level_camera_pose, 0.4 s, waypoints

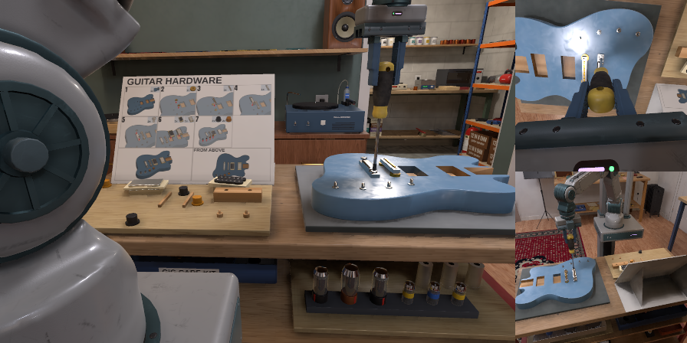R 237 19 602, 1 100 0, -100 1 -10, 31. Camera 1134, -1 31 95, 100 2 0
R559505401501600500400501490031

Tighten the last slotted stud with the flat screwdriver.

R560502403501600500406501466022
